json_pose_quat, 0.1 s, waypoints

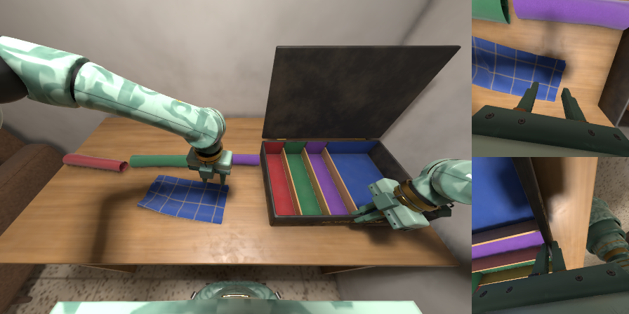R 324 -351 77, 0 34 -94, -100 0 0, 8. L 427 67 112, 1 1 -100, -15 -99 -2, 46. Base. Head 0 50. Camera 168 0 530, 64 0 -77, 0 -100 0
{"right": {"position": [0.324, -0.351, 0.077], "rotation": [0.119, -0.698, 0.696, 0.121], "gripper": 0.008}, "left": {"position": [0.427, 0.067, 0.112], "rotation": [0.008, -0.997, 0.075, -0.006], "gripper": 0.046}, "base": [0.000, 0.000, 0.000], "head": [-0.001, 0.872]}

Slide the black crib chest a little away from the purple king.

{"right": {"position": [0.320, -0.351, 0.077], "rotation": [0.117, -0.696, 0.698, 0.119], "gripper": 0.005}, "left": {"rotation": [0.007, -0.997, 0.075, -0.002]}, "head": [-0.004, 0.872]}
